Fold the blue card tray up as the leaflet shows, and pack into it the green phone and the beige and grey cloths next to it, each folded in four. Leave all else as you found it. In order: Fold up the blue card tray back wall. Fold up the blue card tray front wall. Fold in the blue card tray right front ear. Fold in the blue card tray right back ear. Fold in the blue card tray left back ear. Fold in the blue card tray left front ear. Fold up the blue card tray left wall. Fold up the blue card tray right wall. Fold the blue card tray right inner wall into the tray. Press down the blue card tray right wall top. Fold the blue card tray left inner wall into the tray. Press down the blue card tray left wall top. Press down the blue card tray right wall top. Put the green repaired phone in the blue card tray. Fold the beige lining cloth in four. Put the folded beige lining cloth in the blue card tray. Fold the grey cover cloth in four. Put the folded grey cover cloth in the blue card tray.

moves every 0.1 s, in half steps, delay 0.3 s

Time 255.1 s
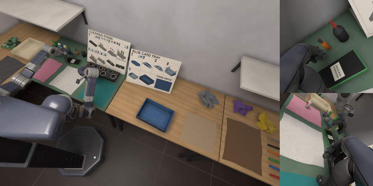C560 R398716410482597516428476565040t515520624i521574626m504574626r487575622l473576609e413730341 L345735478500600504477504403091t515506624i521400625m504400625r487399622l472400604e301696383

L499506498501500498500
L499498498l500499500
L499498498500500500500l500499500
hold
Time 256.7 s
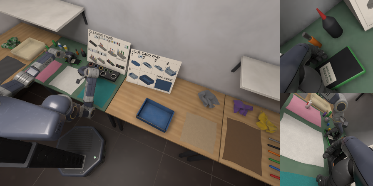C560 R398716410482597516428476565040t515520624i521574626m504574626r487575622l473576609e413730341 L346747483500600502476502403083t516501625i521404625m504403625r487403622l473404607e308693384

Li500505500m500505500r500504500l500505502
Lt500495500i500505500m500505500r500505500l500505501
Lt500493500i500505500m500505500l500505500
Lt500492500i500501500m500505500r500505500l500504500
Li500499500m500499500r500505500l500504500
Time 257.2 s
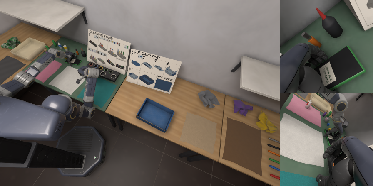C560 R398716410482597516428476565040t515520624i521574626m504574626r487575622l473576609e413730341 L346748482500600502476502403077t515501624i521409625m504409625r487407622l473410609e308693384

Lt500492500r500505500l500505500
Lt500493501i500503500m500502500r500500499l499500500
Lt500484500i500508500m500505500r500501500l500498500
Lt501475499i500513500m500508500r500503500
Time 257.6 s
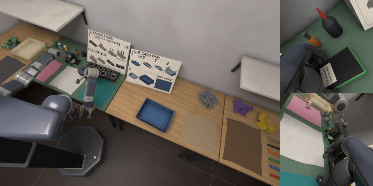C560 R398716410482597516428476565040t515520624i521574626m504574626r487575622l473576609e413730341 L346748482500600502476501403071t515497624i521411625m504412625r487412622l473415609e308693384

Lt501473498i500512500
Lt501473498i500512500m500507500r500504500l500501500
Lm500507499
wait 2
L501496498
L501488498
L501482498
L501478496
